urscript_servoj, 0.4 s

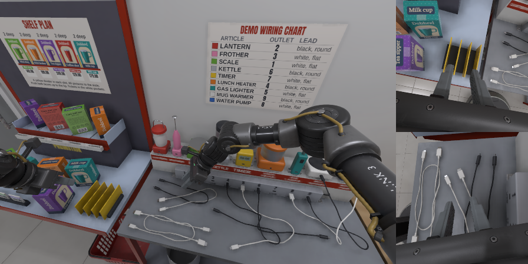R joints 91 13 -115 83 -32 14 -103, 572 26 129, 1 56 -83, 100 -2 -1, 28. L joints 120 71 -123 125 -57 -13 -55, 505 407 246, 50 -13 -86, -24 -97 0, 30. Torso joints 842. Base. Head -3 36. Camera 138 -4 693, 81 -4 -59, -5 -100 0
servoj([1.5896, 0.2223, -2.0080, 1.4424, -0.5646, 0.2417, -1.7892]) # right
rq_move(190) # right
servoj([2.1022, 1.2475, -2.1443, 2.1760, -0.9870, -0.2264, -0.9589]) # left
rq_move(186) # left
set_torso([0.842])
set_base([0.000, 0.000, 0.0000])
set_head([-0.0522, 0.6277])

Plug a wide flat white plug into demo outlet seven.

servoj([1.4578, -0.0309, -2.0990, 1.0203, -0.5036, 0.4786, -2.0055]) # right
servoj([2.1043, 1.2465, -2.1433, 2.1790, -0.9893, -0.2262, -0.9550]) # left
set_base([0.000, 0.000, 0.0004])
